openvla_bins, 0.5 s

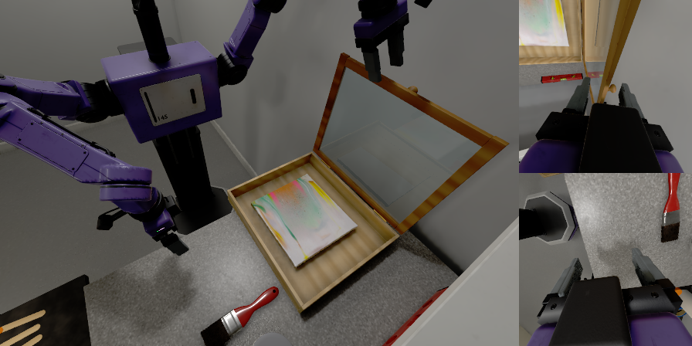R -210 147 573, 11 61 79, 52 64 -57, 94. L 291 -242 535, 44 65 61, 80 -60 6, 54. Camera 714, 4 -64 -77

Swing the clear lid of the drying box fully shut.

128 128 128 128 128 128 254 139 125 122 146 182 174 142
